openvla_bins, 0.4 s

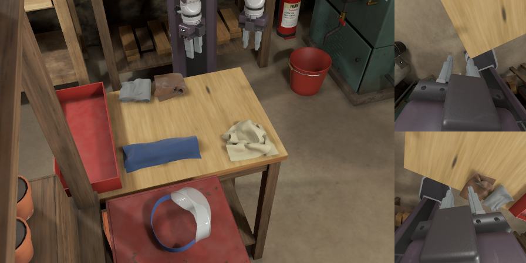R -11 -296 1517, 6 75 65, -63 54 -56, 36. L 204 -325 1535, 2 75 66, -91 -26 32, 34. Base. Camera 1874, -3 -68 -74

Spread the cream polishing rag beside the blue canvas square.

146 132 124 131 110 114 98 138 126 127 129 145 137 101 128 128 128
